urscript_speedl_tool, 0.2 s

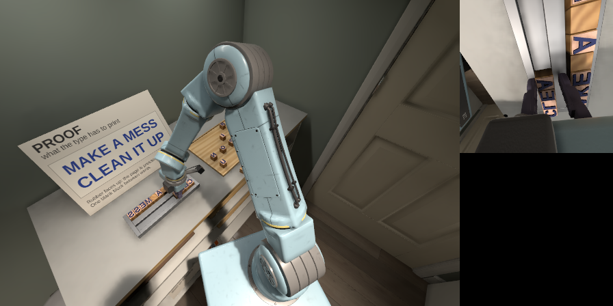R -189 607 328, -9 99 -11, -75 1 66, 32. Head -18 49. Camera 646, 0 75 66, 100 0 0

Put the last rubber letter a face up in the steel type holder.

speedl(in_tool([0.000, 0.000, 0.000, 0.00, 0.00, 0.00]), a=5)
rq_move(113)
set_head([0.00, 0.00])
